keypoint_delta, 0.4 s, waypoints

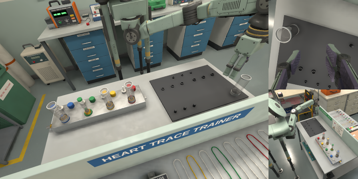R 383 352 409, -1 100 0, -86 -1 -52, 50. Base. Camera 521, -8 71 70, 99 11 0

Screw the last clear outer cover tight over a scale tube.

R573518508503500499503501499 B500500500
